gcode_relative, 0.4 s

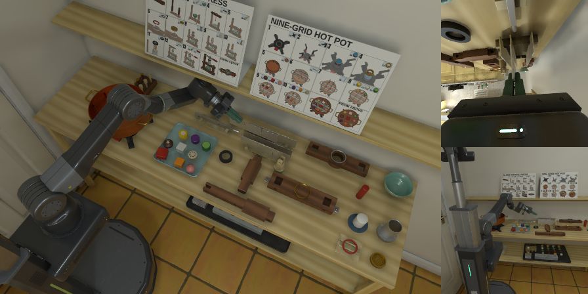R 748 -425 125, -3 -87 -50, 100 -4 1, 2. Base. Camera -94 -762 1336, 48 24 -85, 45 -89 0

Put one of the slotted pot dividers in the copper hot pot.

G91 G1 X-62.4 Y32.4 Z-6.8 A1.4 B0.3 C-8.7 S0.0
